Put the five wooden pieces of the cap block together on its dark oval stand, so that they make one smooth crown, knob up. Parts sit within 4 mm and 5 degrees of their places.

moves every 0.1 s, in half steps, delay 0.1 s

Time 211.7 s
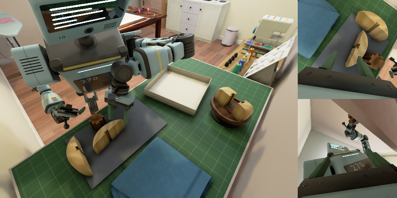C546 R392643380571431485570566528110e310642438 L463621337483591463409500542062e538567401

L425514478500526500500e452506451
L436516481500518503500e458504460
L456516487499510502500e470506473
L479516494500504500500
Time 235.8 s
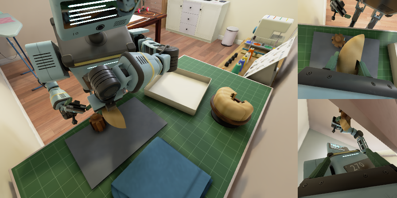C546 R402643389571431485570566527110e320642447 L455609346475591532579500561051e519574385

hold
hold
L500480500
L507462504500498500500
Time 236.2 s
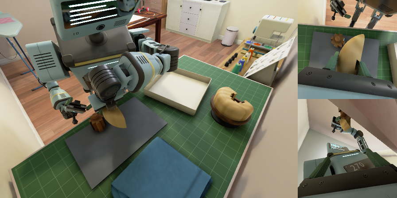C546 R402643389571431485570566528110e320642447 L455609346475591533579500561051e519574385

L532450505500492500500
L558448508500486500500
L572462513500476500500
L577482514500468500500
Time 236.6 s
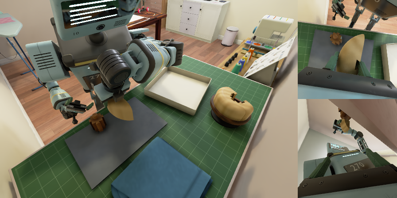C546 R402643389571431485570566528110e320642447 L466598348471591529572500569051e527569391

L574494511500464500500
L568498512500464500500e565496550
L566500510501464498500
L565498509501464498500
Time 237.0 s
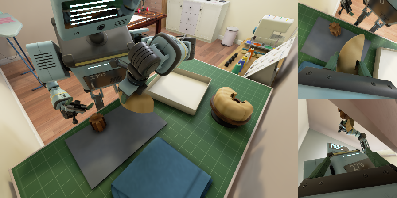C546 R402643389571431485570566528110e320642447 L480597351465591521553501585051e539569399

L565500509500464500500
L565502509500464500500
L566502510500464500500
L566500510501464498500
